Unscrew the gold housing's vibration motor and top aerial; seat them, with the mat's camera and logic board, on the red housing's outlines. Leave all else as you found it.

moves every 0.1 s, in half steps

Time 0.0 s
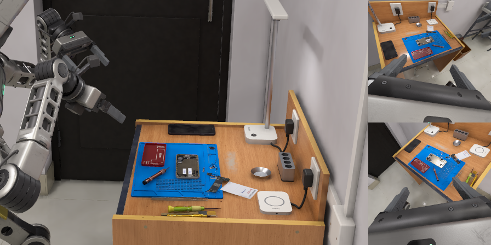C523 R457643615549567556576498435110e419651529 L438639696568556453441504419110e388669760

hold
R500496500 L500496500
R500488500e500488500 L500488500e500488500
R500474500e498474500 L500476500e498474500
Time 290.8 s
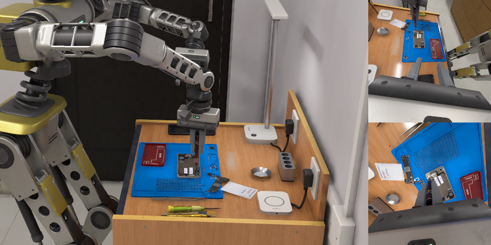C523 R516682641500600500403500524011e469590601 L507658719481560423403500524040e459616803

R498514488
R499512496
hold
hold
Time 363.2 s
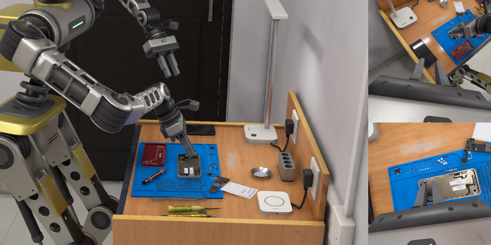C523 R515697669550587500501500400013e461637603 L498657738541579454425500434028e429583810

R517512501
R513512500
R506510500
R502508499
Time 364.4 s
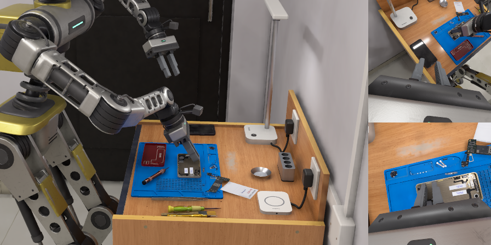C523 R517699668550587501501501400013e460638603 L498657738541579454425500434028e429583810

R498504486
R498504486
hold
hold
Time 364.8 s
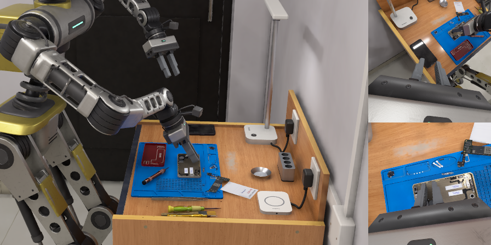C523 R517699666550587501501501400013e460637601 L498657738541579454425500434028e429583810

hold
R499496498
R496488499
R487482506500498500500
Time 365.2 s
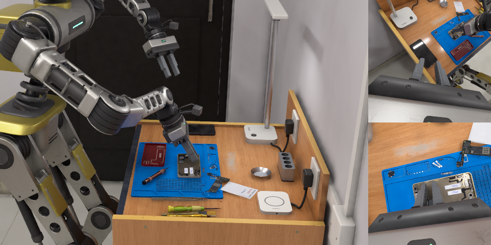C523 R516698666550587501501500400013e460637600 L498657738541579454425500434028e429583810

R477484514500496500500
R475488514500496500500
R479492513500496500500
R488496508
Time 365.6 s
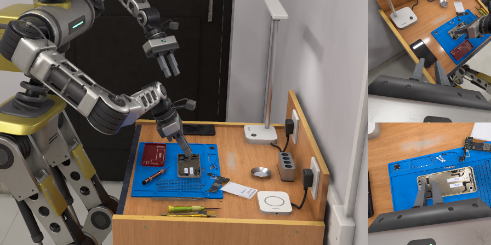C523 R511695669550587503504500400013e460637600 L498657738541579454425500434028e429583810

hold
hold
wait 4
R511506501500502500500
R522512503500504500500
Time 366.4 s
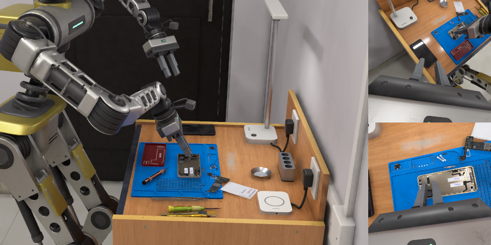C523 R512696669550587502504500400013e460637601 L498657738541579454425500434028e429583810

R527514504500504500500
R525514505499504498500
R515514501
R505512503500500500500
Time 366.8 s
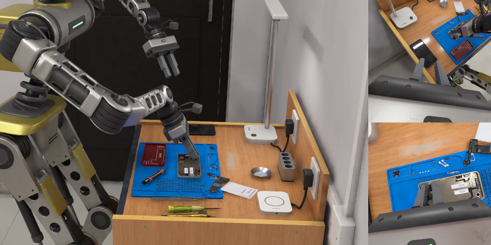C523 R517698670550586501501500400013e461638604 L498657738541579454425500434028e429583810

hold
hold
R499502498
hold
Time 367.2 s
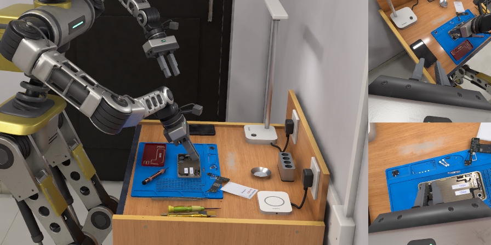C523 R517700670550587501501500400013e461638604 L498657738541579454425500434028e429583810

hold
hold
R500500500500500500494
hold
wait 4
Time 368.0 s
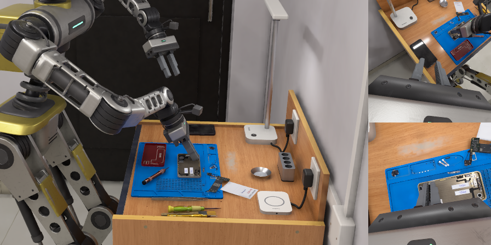C523 R517700670550587501501500400006e461638604 L498657738541579454425500434028e429583810

R500496500e504492501
R500492500
R501486502
R500484500
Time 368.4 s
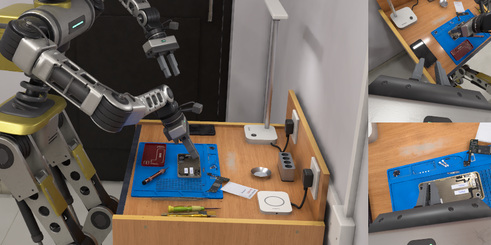C523 R517698670550587501501500400006e461637604 L498657738541579454425500434028e429583810

R500480500
R500482500
R500488500
hold
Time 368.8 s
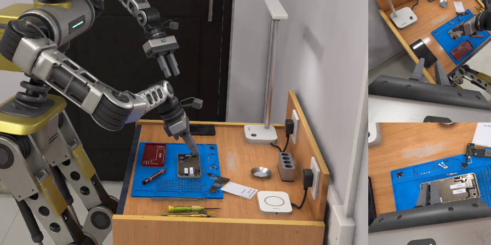C523 R517695670550587501501500400006e462636603 L498657738541579454425500434028e429583810

hold
hold
R494496506
R485490513
R472488524500502500500
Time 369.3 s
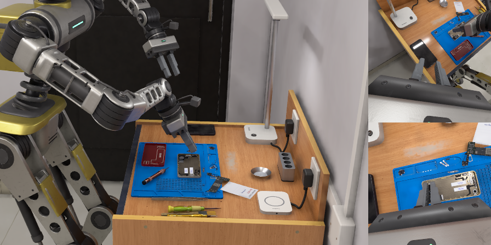C523 R515693671550587501501500400006e462636604 L498657738541579454425500434028e429583810

R462488531
R448492542500502500500
R439496551500502500500
R437504552500504500500
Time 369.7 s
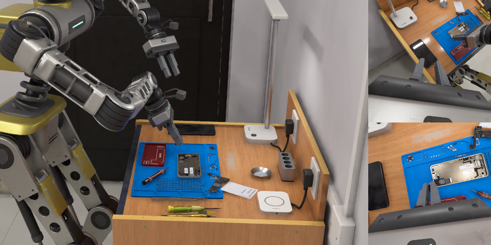C523 R503692681550586500499500400006e462638609 L498657738541579454425500434028e429583810

R442508548500504500500e501516544
R450516541e506504540
R460520534e511496534
R471520522e509494527
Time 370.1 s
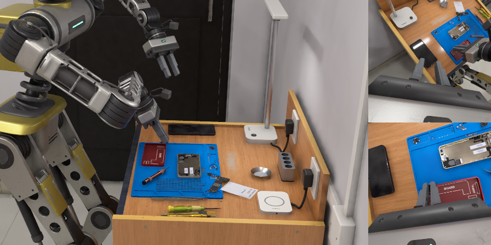C523 R493695689550586499498500400006e463640617 L498657738540579454425500434028e429583810

R481516514500502500500e505496517
R492510507e503498510
hold
hold
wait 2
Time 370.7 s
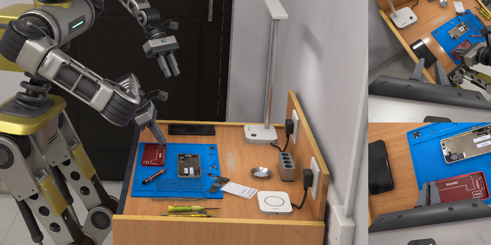C523 R491697690550586499497500400006e464639620 L498657738540579454425500434028e429583810

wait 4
R500504500500498500500
R499510498
R499512498
R500508500
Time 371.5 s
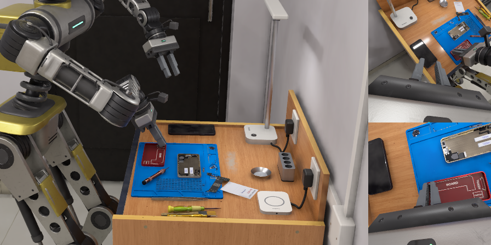C523 R491699690550586499498500400006e464640619 L498657738541579454425500434028e429583810

R500504500
hold
hold
R500500500
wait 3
R500502500
hold
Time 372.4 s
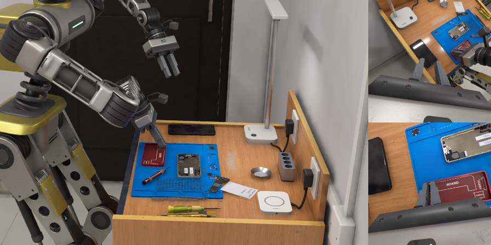C523 R491699690550586499498500400006e464640619 L498657738541579454425500434028e429583810

R500502500
R500502500
R500504500
hold
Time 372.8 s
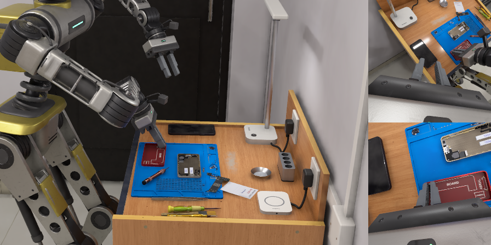C523 R491700690550586499498500400006e463640619 L498657738541579454425500434028e429583810

hold
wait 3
R500504500499500503503
hold
hold
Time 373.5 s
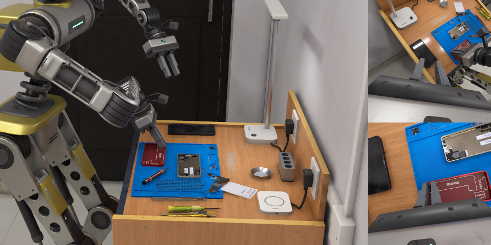C523 R491700690550587499498500400009e464640620 L498657738541579454425500434028e429583810

R500502500500500500500
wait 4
R499500498
R499496498
R500494500
R502492499500500500491
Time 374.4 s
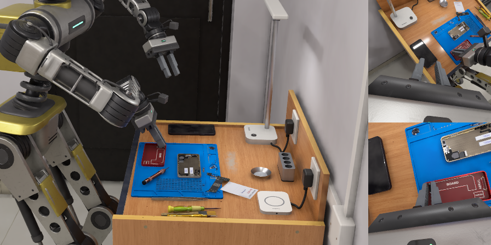C523 R491699690550587499498500400009e464640620 L498657738541579454425500434028e429583810

hold
hold
R501502502
hold
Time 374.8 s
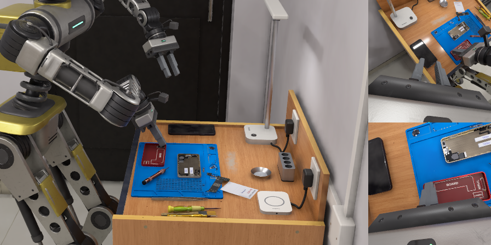C523 R492699690550587499498500400000e464640620 L498657738541579454425500434028e429583810

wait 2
R500502500
hold
R500504500
R500506500
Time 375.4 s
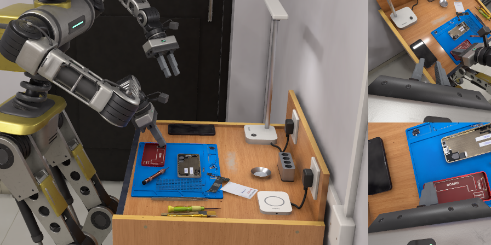C523 R492699690550587499498500400000e464640620 L498657738541579454425500434028e429583810

hold
R499508498
hold
R499510498
